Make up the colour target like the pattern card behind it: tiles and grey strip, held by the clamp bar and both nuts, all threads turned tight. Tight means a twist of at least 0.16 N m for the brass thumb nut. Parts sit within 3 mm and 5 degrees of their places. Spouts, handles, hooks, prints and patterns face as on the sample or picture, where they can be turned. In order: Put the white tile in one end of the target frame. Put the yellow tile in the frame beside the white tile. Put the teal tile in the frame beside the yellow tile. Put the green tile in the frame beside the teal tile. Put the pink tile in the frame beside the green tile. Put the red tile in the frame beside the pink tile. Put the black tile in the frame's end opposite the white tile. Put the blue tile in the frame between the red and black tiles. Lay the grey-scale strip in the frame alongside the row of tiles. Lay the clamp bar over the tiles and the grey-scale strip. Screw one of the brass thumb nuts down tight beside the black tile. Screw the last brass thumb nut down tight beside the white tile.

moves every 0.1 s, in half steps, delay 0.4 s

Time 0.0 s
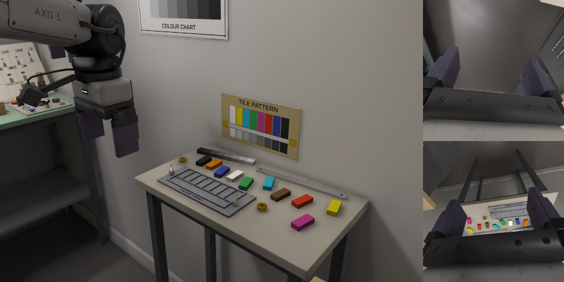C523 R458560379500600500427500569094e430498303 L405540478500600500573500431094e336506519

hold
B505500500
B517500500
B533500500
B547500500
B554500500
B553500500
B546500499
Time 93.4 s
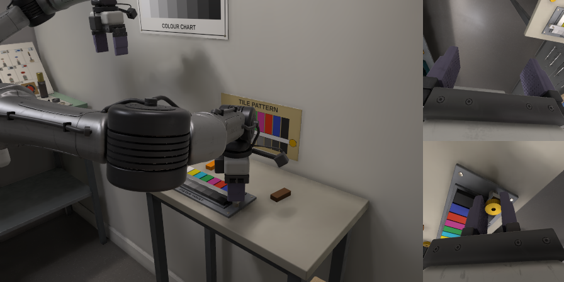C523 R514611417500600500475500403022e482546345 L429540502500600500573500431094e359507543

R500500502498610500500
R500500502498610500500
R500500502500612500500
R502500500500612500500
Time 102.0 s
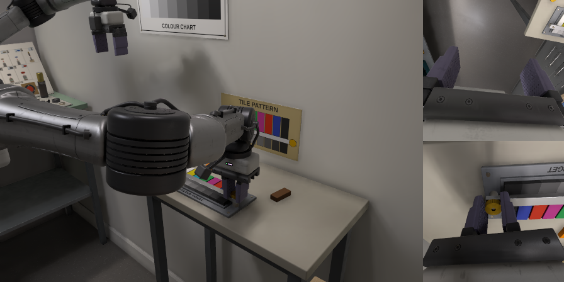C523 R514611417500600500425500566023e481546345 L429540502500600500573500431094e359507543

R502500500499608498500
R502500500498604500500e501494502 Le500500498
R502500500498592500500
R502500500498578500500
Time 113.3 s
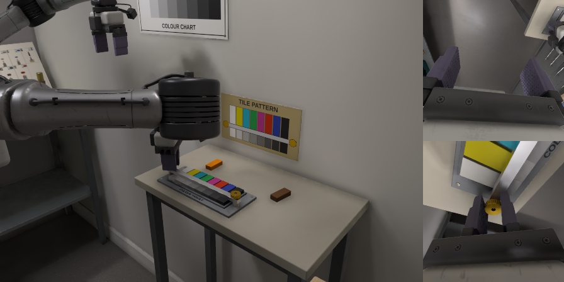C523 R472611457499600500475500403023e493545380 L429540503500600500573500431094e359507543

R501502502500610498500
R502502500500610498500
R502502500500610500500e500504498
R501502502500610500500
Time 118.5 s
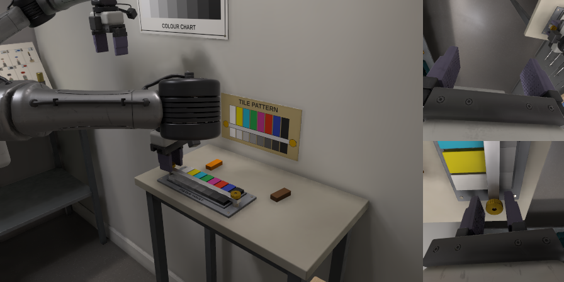C523 R472611457500600500452500412033e493545380 L429540503500600500573500431094e359508543

R500498500500390500500
R500498500500390500500e500496500
R500500500500388500500
R500500500500388500500e500494500
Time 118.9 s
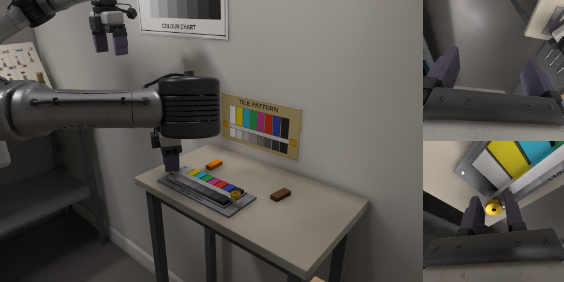C523 R472611457499600500533500406033e493544380 L429540503500600500573500431094e359508543

R500500500500392502500
R500500500500426502500
hold
R500500500500496500500
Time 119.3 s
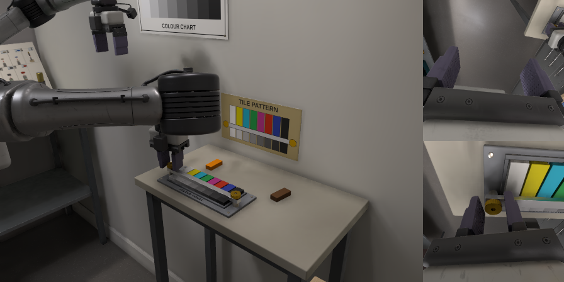C523 R472611457500600500592499461033e493543381 L429539503500600500573500431094e359508543

R500500500500500500494
hold
hold
hold
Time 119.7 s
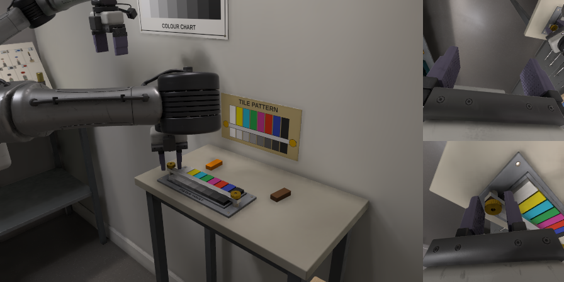C523 R472611457500600500599500513033e493543381 L429540503500600500573500431094e359508543

R500500500500500500494
hold
R502500500500500500494
hold
R502500500500504498500
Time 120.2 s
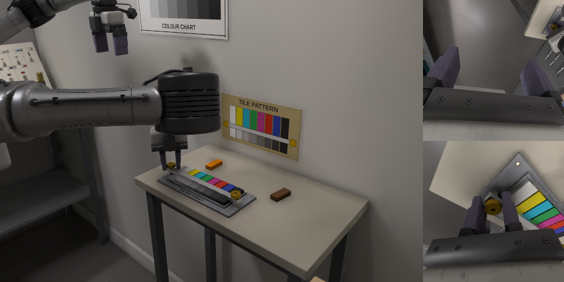C523 R472611457500600500599500513027e493543381 L429540503500600500573500431094e359508543

R502500500500538498500
R502500500500580498500e502498500
R502500500500604498500
R500500500500610498500
R500500500500610498500e500502500 Le500504498
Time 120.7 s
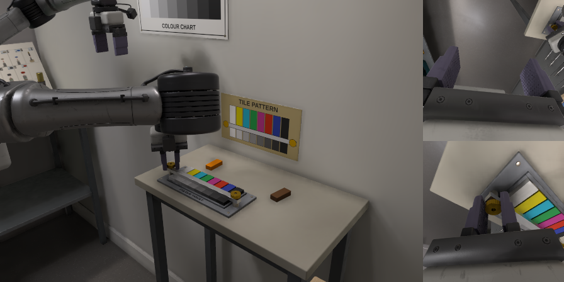C523 R472611457500600500600500509023e493543381 L429540503500600500573500431094e359508543

R500500500500610498500
R500500500498612500500
R500500500498612500500e500504498
R500500500500612500500
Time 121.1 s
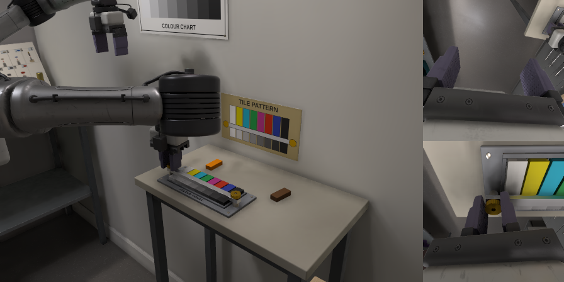C523 R472611457500600500578500437023e493544381 L429540503500600500573500431094e359507543

R500500500500612500500e499498504
R500500502500610498500
R500500502499610498500
R500500502500612500500
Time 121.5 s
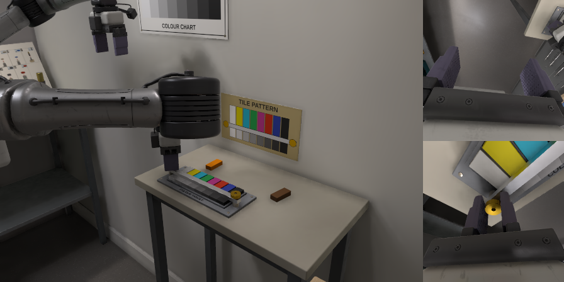C523 R472611457499600500506500400023e493544380 L429540503500600500573500431094e359507543

R500500502500612500500e501506496
R500500502500610500500
R501500502500610500500e502502500
R501500502500612498500
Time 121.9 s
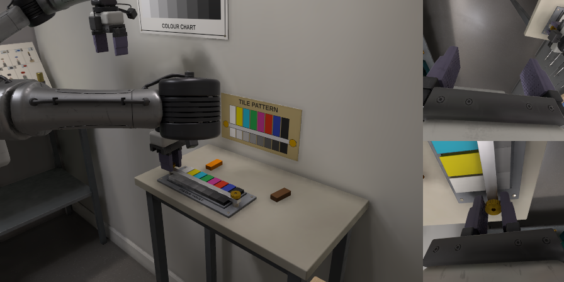C523 R472611457500600500423500436023e493546380 L429540502500600500573500431094e359507543

R501500502500612498500
R501500502500610498500e502500500
R501500502500612498500
R501500502500612498500
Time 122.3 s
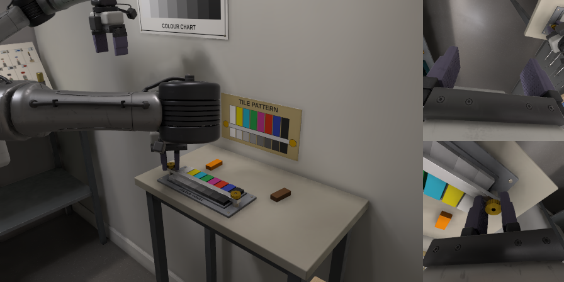C523 R472611457500600500400500503023e493546380 L429540502500600500573500431094e359507543

R501500502500612498500
R501500502500610498500e501498502
R502500500500612498500
R502500500500612498500
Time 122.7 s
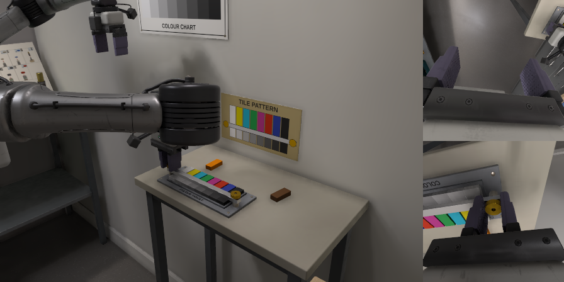C523 R472611457500600500435500576023e493547380 L429540502500600500573500431094e359507543

R502500500500610498500
R502500500500610498500e500502500
R502500500500608500500
R502500500500574500500
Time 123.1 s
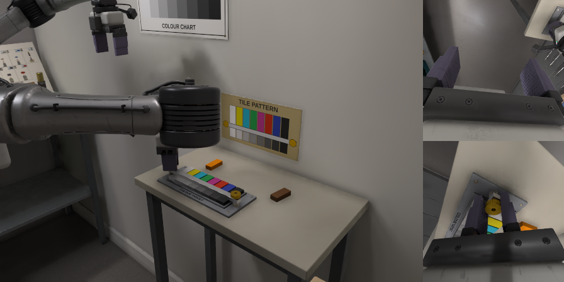C523 R472611457500600500523500597023e493548379 L429540503500600500573500431094e359508543

R502500500500530500500
hold
hold
R502500500500500500510
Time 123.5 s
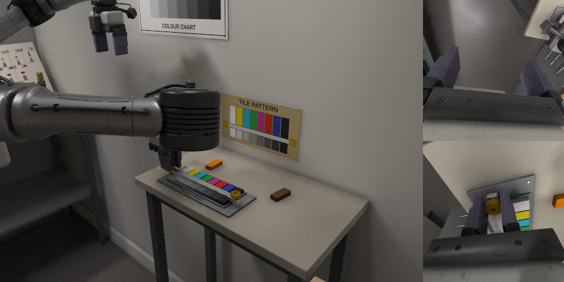C523 R472611457500600500579500561023e493549379 L429540503500600500573500431094e359507543

hold
hold
hold
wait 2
R498500500500482500500
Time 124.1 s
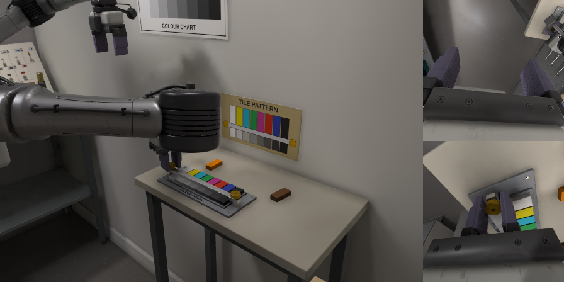C523 R472611457500600500583500555023e493549379 L429540503500600500573500431094e359507543

R500500500500440500500
R500500500500404500500e501490504
R500500500500390500500
R500498500500388500500
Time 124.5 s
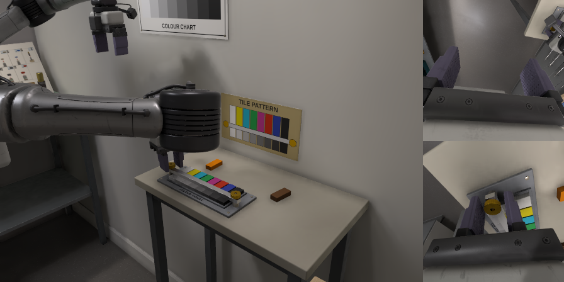C523 R472611457500600500583500556033e493549379 L429540503500600500573500431094e359507543

R500498500500390500500
R500500500500390500500e500494502
R500500500500390500500
R500502500500390500500
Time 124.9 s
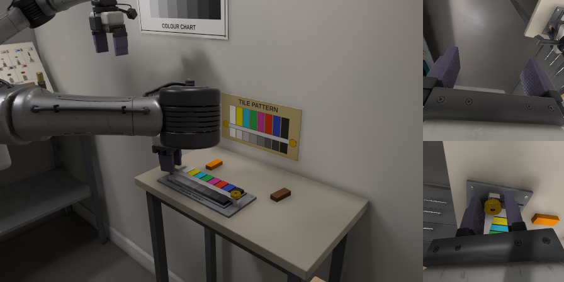C523 R472611457500600500527499596033e493548379 L429540503500600500573500431094e359508543

R500502500498388500500e501494502
R500500500498388500500
R500498500500390500500
R500500500500390502500e502496500
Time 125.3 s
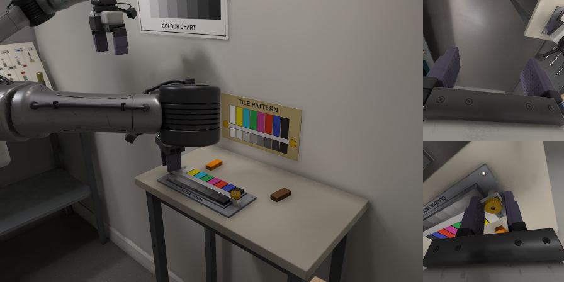C523 R472611457500600501447499585033e493547379 L429540503500600500573500431094e359507543

R500500500500388502500
R500500500500388500500
R500500500500388500500e500492502 Le500500500
R500500500500388500500
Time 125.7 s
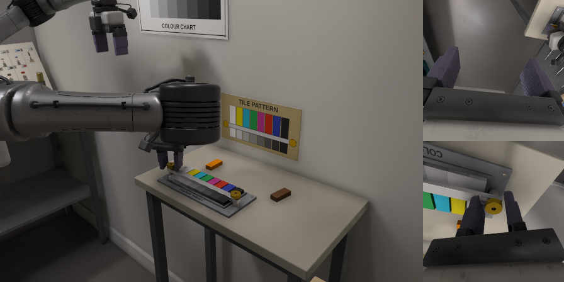C523 R472611457500600501402500518033e493547380 L429540503500600500573500431094e359507543

R500500500500390500500
R500500500500390500500e500494500
R500500500500390500500
R500498500500390500500
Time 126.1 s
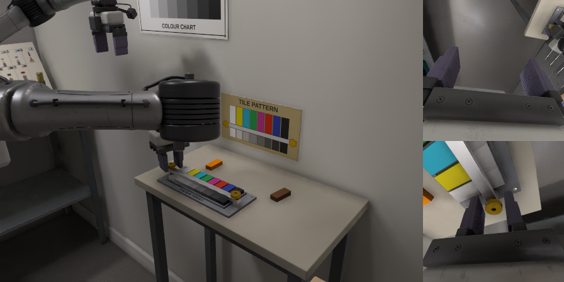C523 R472611457500600500421500439033e493546380 L429540503500600500573500431094e359507543

R500500500500388500500
R500500500500388500500e499492504 Le500500500
R500500500500388500500
R500500500500390500500
